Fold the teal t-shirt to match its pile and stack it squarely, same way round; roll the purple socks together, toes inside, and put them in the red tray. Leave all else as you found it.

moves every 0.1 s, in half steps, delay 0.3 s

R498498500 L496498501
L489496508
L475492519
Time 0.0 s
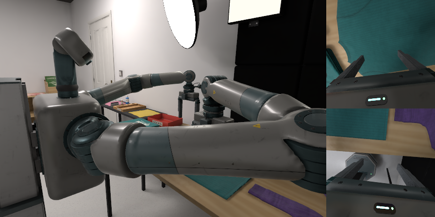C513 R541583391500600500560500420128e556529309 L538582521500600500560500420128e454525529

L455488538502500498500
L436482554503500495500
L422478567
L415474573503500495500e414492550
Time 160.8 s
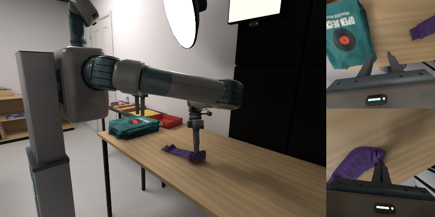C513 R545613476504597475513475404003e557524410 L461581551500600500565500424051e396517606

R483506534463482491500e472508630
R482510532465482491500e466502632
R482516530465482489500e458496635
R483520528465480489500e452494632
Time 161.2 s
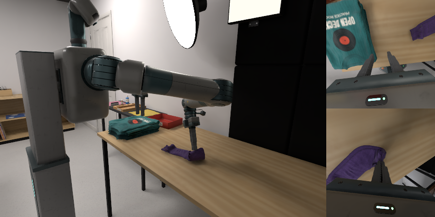C513 R543613482510590457520456413003e555525429 L461582551500600500565500424051e396517606

R485522526467480486500e445498630
R488522521469482488500e445510609
R491522514471486488500
R491520508478488490500
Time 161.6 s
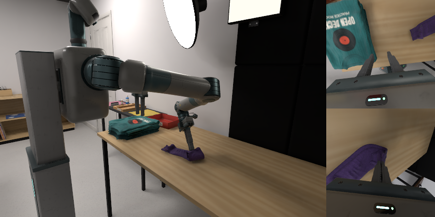C513 R541616487520579441526438426003e549525450 L460581551500600500565500424051e396517606

R495516503482492491500
hold
hold
R498500498
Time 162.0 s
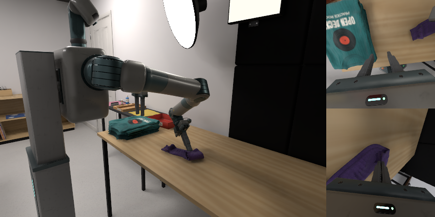C513 R539620489530567432527426439003e541527466 L460582551500600500565500424051e396517606

hold
hold
hold
R500498498502498502518
R500494500505498503500
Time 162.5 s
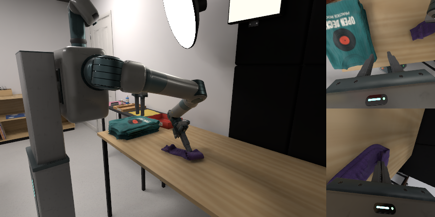C513 R539621490532564430526423442003e538529469 L460581551500600500565500424051e396517606

R498492502511500504500
R497488505518500507500
R494484509525500511500
R494480511532500516500
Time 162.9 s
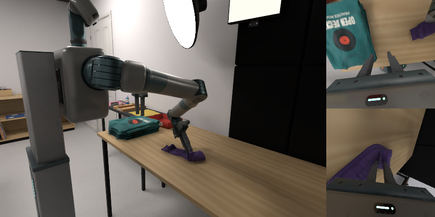C513 R539620490532565431528424441021e539529469 L460582551500600500565500424051e396517606

R492474512536500517500
R492468512539500519500
R495462507541500518500
R498460498539500519500
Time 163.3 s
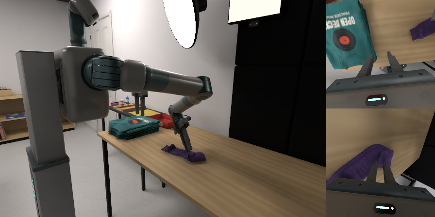C513 R538618492527576441532435431021e543525463 L460582551500600500565500424051e396517606

R503460487539502519500
R508464478539502519500
R512472471541500518500
R514478469541500518500
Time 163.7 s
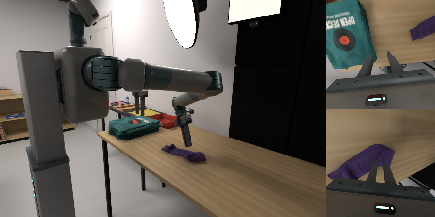C513 R537612493519590460538456419021e551518449 L460581551500600500565500424051e396517606

R514488467539500519500
R514494467539500519500
R512498469539500519500
R509500474538500517500
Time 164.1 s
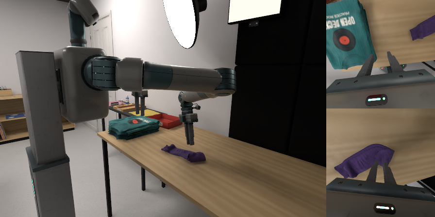C513 R539608488509598481541479411021e557514427 L460581551500600500565500424051e396517606

R507500482527500513500
R502500489
hold
hold
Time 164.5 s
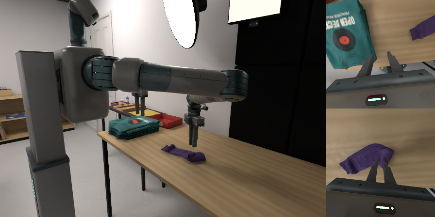C513 R542608484499600502542502409021e558516405 L461581551500600500565500424051e396517606

hold
hold
R504506489511506504520
R510516482524512507500
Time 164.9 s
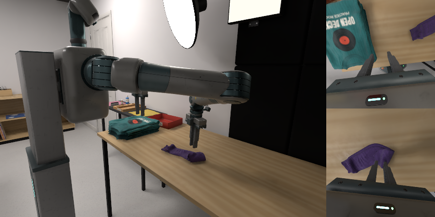C513 R542608483497600506542507410021e557516398 L461582551500600500565500424051e396517606

R517522472533516512500
R518524470535518511500
R518524470535518511500
R517526474533516512500
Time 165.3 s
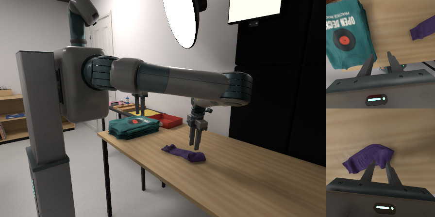C513 R543610482494599513538515409041e556518394 L461582551500600500565500424051e396517606

R512534481e481512447
R506542491513506503500
R502548498
R498546500
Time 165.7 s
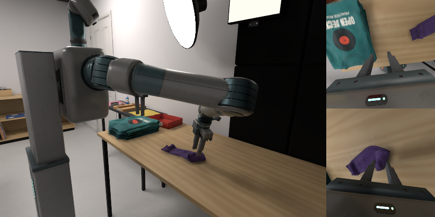C513 R546614477490594533528534410041e552521377 L461581551500600500565500424051e396517606

R498534500
R498518498
hold
hold
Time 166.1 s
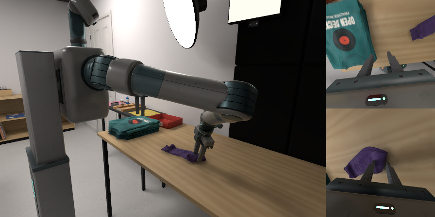C513 R547622476490593536526538411041e551524374 L461581551500600500565500424051e396517606

hold
hold
hold
hold
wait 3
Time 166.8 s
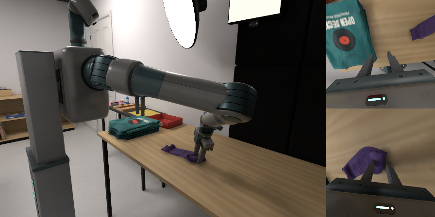C513 R547624476490593536526538411041e550525375 L461581551500600500565500424051e396517606

R496498503
R496500503
hold
R498502500
R498502500
hold
R498502500
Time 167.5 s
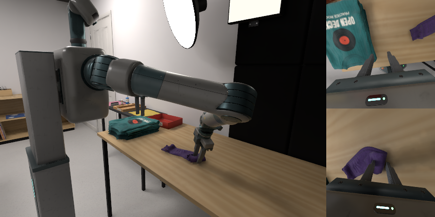C513 R547624477490593536526538411041e551525375 L461581551500600500565500424051e396517606

hold
hold
hold
R496498501500500500494
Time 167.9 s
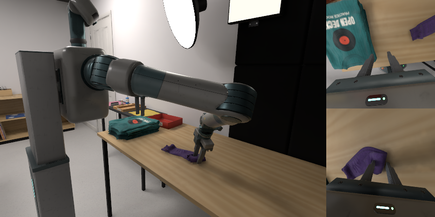C513 R547625477490593536526538411041e551525375 L461581551500600500565500424051e396517606

R496496503
R495496505500500500494
R495496507
R495496507500500500494
R496496509
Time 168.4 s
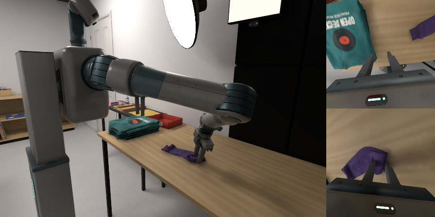C513 R546625477490593536526538411035e551525376 L461581551500600500565500424051e396517606

R496496509500500500494
R496496509
R497496507500500500494
R497498505
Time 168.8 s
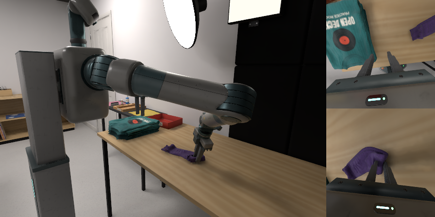C513 R546624478489593536526538411023e551526376 L461581551500600500565500424051e396517606

R496498503500500500496
hold
R498500500500500500497
hold
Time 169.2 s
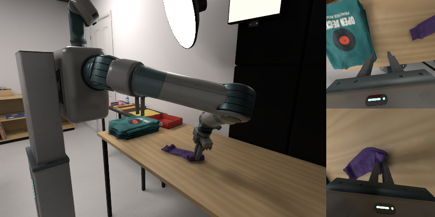C513 R546624479489593536526538411012e551526378 L461581551500600500565500424051e396517606

hold
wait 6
R496496503493498497500 L487492505500502500500
R495490505487496495500 L476484511
R493480507478494490500 L467478517
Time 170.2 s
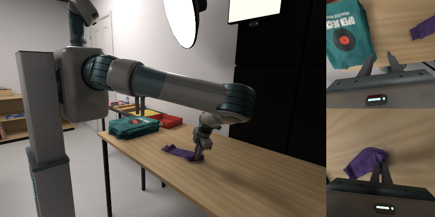C513 R546624480489593536526538411008e551526378 L461581551500600500565500424051e396517606

R492474510469492490500 L463478518
R492470512465490487500 L463478518
R493468514463488487500 L463478518
R493468514462486485500 L463476518
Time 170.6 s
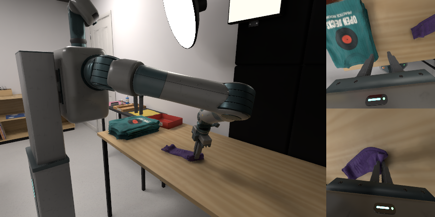C513 R545623480491595529529530409008e553525381 L457579553500600500565500424051e393516607

R493468514462486485500 L463476518
R493470514462486483500 L463476518
R491472514462486483500 L463476518
R491474516464486483500 L463476518
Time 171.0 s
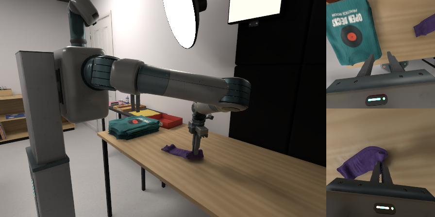C513 R544618483497600508537509407007e556522396 L452576556500600500565500424051e386514608

R489474517464486483500 L462478516
R489478515465486481500e490480622 L464478515
R487480515465486479500 L464478515
R487482515465484479500 L464476515
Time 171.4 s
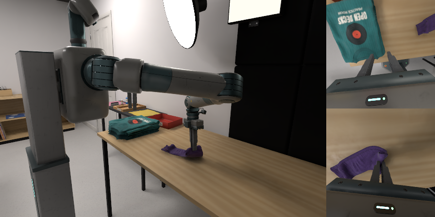C513 R543614485506599488544486411007e558519413 L446572559500600500565500424051e378511609

R487484515465484481500 L464476515
R487486515467484478500 L470480512
R487488515469486478500 L477486509
R486492513469486478500
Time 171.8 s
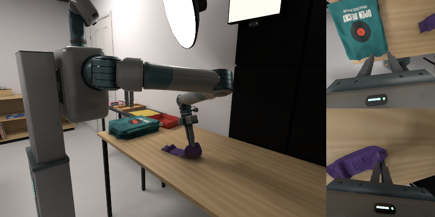C513 R541611488519593470548464420007e556516432 L440569562500600500565500424051e371509609

R484494513468484476500 L494494501
R484498513468484476500e450504606 L498496498
R482500514468484476500e441500612
R484502513470484475500e437504609
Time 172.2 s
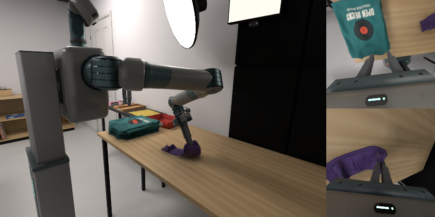C513 R539609490533583456549445432007e551516449 L437567564500600500565500424051e366508609

R482506514470484473500
R480510514472482473500
R477512515474482475497
R479512515477482478500
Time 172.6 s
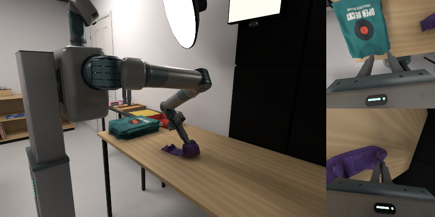C513 R537610493548569446545428448007e542516467 L436566564500600500565500424051e365508609

R480512512482486483500
R487508507490490490500
hold
hold
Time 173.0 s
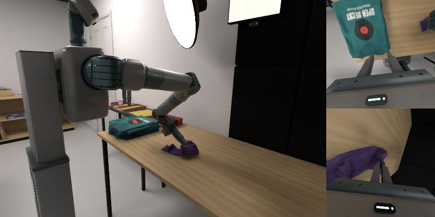C513 R533612496562553442539415463006e532522480 L436566564500600500565500424051e365508609

hold
hold
hold
hold
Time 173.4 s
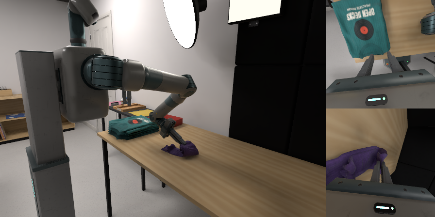C513 R532613497565550443537413467006e528524484 L436566564500600500565500424051e366508609

hold
R501498496 L501498496
hold
hold
L501498496
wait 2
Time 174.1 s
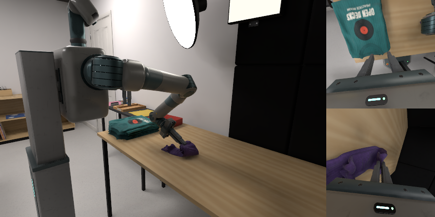C513 R532613497565550443537413467006e528524484 L437566564500600500565500424051e366508609

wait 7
R491508504503494504500
R482518510508490509500
R476526513513486514500
R476530513514486518500
R482532510514488518500
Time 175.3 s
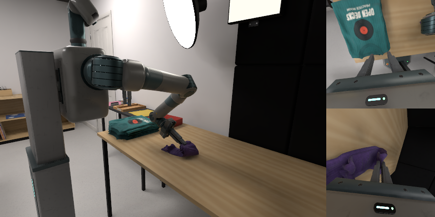C513 R532613497565550443538413467006e528524484 L437567563500600500565500424051e366508609

R487530507511492516500
R492520502508494511500
hold
R498502498
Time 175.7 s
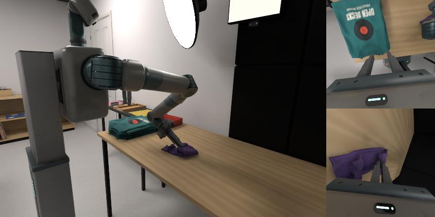C513 R528618499565559452547419464006e529525482 L437566563500600500565500424051e366508609

R500500498500500502500
hold
hold
R500498498
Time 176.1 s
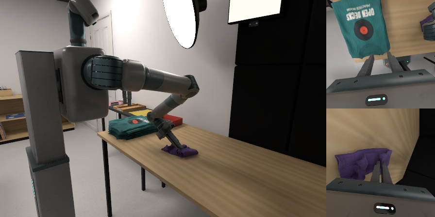C513 R527621500563564456552423463006e530525481 L437567563500600500565500424051e366508609

hold
hold
R498496498503500504516
R496494501506500509500
R492492502511500516500
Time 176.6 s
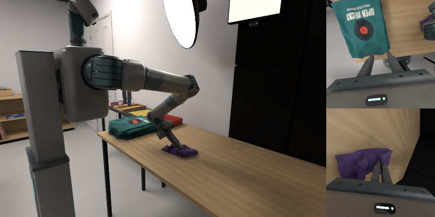C513 R527621500562564455552423463006e530525481 L437567563500600500565500424051e366508609

R489490504517500523500
R487490507522500528500
R486490509523500532500
R484488510525500534500
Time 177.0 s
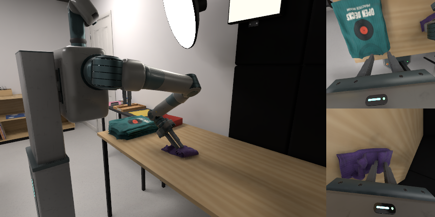C513 R527620500559569458556428460022e532523479 L437567564500600500565500424051e366508609

R482486510526500536500
R486478509526500536500
R489470506526500536500
R496462501526500536500
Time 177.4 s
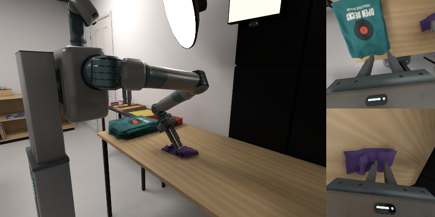C513 R524619502545583468568444452022e540519470 L437567563500600500565500424051e366508609

R505456493526500536500
R519454484526500536500
R530458476526500536500
R539468470526500536500
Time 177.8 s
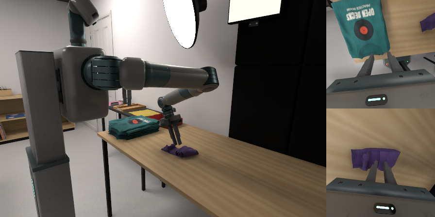C513 R523614503527594481577466445022e548514456 L437567563500600500565500424051e366508609

R544478464526500536500
R548488464526500536500
R544494466523500534500
R532498475517500523500
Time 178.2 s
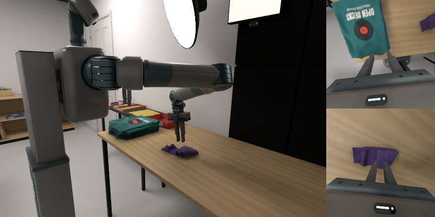C513 R527608500508600494581490442022e556510435 L437566563500600500565500424051e366508609

hold
hold
hold
hold
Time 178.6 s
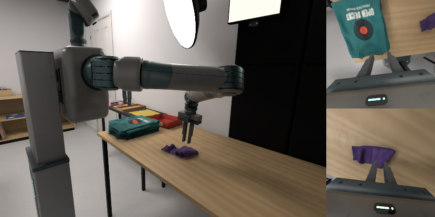C513 R534607495491599506581511443022e558512413 L437566563500600500565500424051e366508609

hold
R500500498500502500540 L510504490500506498479
R499500496500504500540 L524512479501514494500
R497502496500506498540 L544526466500524490500e543514501
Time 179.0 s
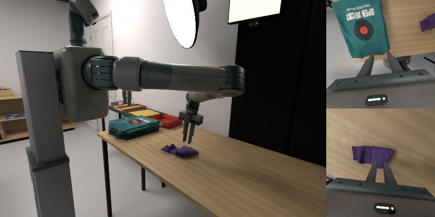C513 R534607495490599507581512443022e558513411 L437567563500600500565500424051e366508609

R497504496498508498540 L561534457501532485500
R495506497497510496540 L569540449500536482500
R495506497497510496524 L573542446500538480500
R495506495497510496500 L574542444500540480500
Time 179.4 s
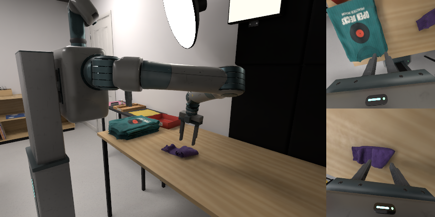C513 R534607494490599507580512441086e558513411 L442569560503600500558498418030e369509609

R495504495497510496500 L574542444502540479500
R495504495498512498500 L574542444502540479500
R495506497498512498500 L574542444500540480500
R495506497497510496500 L574542444500540480500
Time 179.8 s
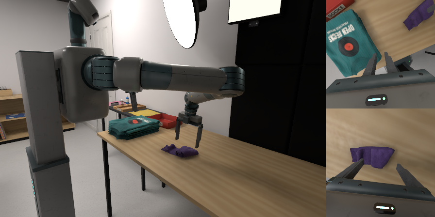C513 R534609494493600506576510436125e558513412 L454576552513599498539493408030e379514608

R495506497497510496500 L575542446500540480500
R495504497497510496500 L575542446502540479500e554538483
R495504495497510496500 L574542444502540479500
R495504497497510496500 L574540444500540480500
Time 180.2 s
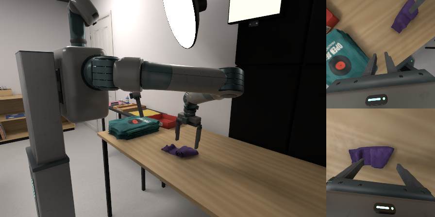C513 R533610494494600505572508432125e558514413 L466583543523597494516490402030e389522606

R497506496497510496500 L572540442500540482500
R495506497498510498500 L572540442500540482500
R495504497498510498500 L572540442500540480500
R495504497498510498500 L572542444500540480500
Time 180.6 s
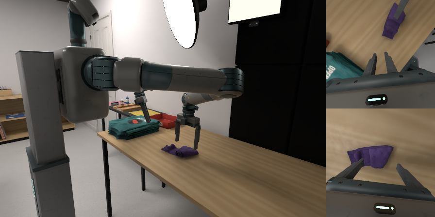C513 R533611493496600503568505427125e558514414 L479591534531594488492490401030e398528604

R495504497497510496500 L570540445500540480500
R495504497497510496500 L568540445502540479500
R495506497497510496500 L565538448502538479500e540528475
R495506497497510496500e499502515 L559538451500536480500
